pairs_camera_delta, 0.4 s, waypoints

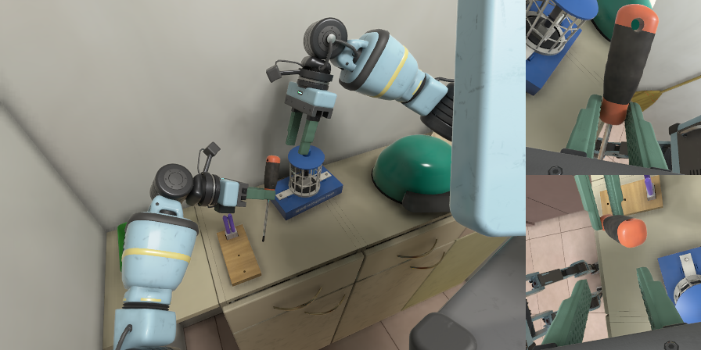R 75 -67 608, -19 90 39, -40 -43 81, 46. L 7 43 635, 87 10 48, 48 8 -87, 25. Base. Camera 690, -6 -71 -71

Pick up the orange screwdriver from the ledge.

R: position x=+0 y=+1 z=+0 rotation rx=+0.1 ry=+0.1 rz=+0.0 | L: position x=+39 y=-8 z=+11 rotation rx=+20.9 ry=+4.0 rz=+4.6 grip=-24 | base forward=+0 left=+0 turn_left=+0.0
